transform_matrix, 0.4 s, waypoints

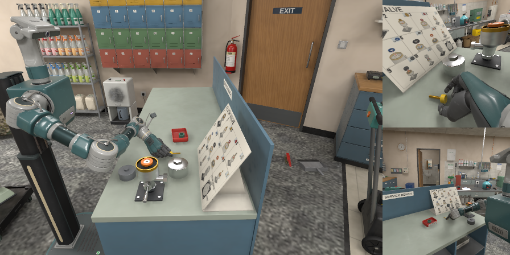R 583 15 21, 66 22 -72, 31 -95 -1, 19, tips 15 23 124, 15 70 125, 6 44 75, -10 40 66, -22 39 59. Base. Camera 699 -909 648, 0 89 -46, 100 0 -1
matrix: 0.687 0.308 0.658 0.583 0.214 -0.951 0.223 0.015 0.694 -0.012 -0.720 0.021; gripper: 0.019; thumb: 0.015 0.023 0.124; index: 0.015 0.070 0.125; middle: 0.006 0.044 0.075; ring: -0.010 0.040 0.066; little: -0.022 0.039 0.059
base: 0.000 0.000 0.000

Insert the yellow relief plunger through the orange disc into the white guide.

matrix: 0.686 0.308 0.659 0.583 0.213 -0.951 0.223 0.015 0.696 -0.012 -0.718 0.021; gripper: 0.013; thumb: 0.015 0.028 0.124; index: 0.015 0.067 0.125; little: -0.021 0.038 0.059
